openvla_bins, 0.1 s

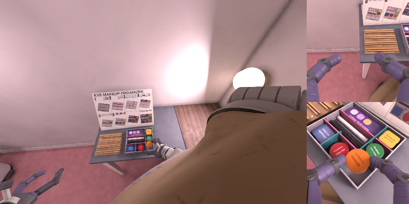R -23 278 669, -59 6 80, 64 -57 51, 35, tips 0 -26 146, 0 25 146. L -411 284 409, -8 -14 99, 99 -8 7, 52, tips 0 34 146, 0 -34 146. Base. Head -41 48. Camera 754, 0 -67 -74

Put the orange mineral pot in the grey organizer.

128 129 129 125 131 125 40 128 128 128 128 128 128 128 128 128 128 128 128 105 128 128 128 128 128 128 128 128 128 128 128
